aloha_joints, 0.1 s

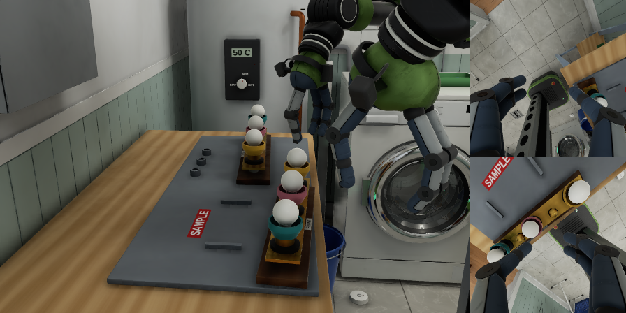R joints -46 -9 103 7 -54 170, 346 74 212, 0 1 -100, -58 -81 0, 49, tips 0 -34 145, 12 33 147, -12 32 147. L joints 66 -7 111 42 -108 91, 276 485 271, 0 0 -100, 81 -59 0, 67, tips 0 43 145, 12 -42 147, -12 -41 147. Torso joints 841. Base. Camera 373 971 470, 12 -94 -33, -99 -13 -1
[1.145, -0.117, 1.939, 0.726, -1.890, 1.580, 0.53, 0.000, 0.043, 0.145, 0.012, -0.042, 0.147, -0.012, -0.041, 0.147, -0.810, -0.150, 1.796, 0.115, -0.951, 2.968, 0.39, 0.000, -0.034, 0.145, 0.012, 0.033, 0.147, -0.012, 0.032, 0.147, 0.841, 0.000, 0.000, 0.000]

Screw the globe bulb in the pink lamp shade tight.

[1.145, -0.117, 1.938, 0.725, -1.890, 1.580, 0.54, 0.000, 0.043, 0.145, 0.012, -0.042, 0.147, -0.012, -0.042, 0.147, -0.810, -0.159, 1.819, 0.114, -0.969, 2.970, 0.39, 0.000, -0.034, 0.145, 0.012, 0.033, 0.147, -0.012, 0.032, 0.147, 0.841, 0.000, 0.000, 0.000]
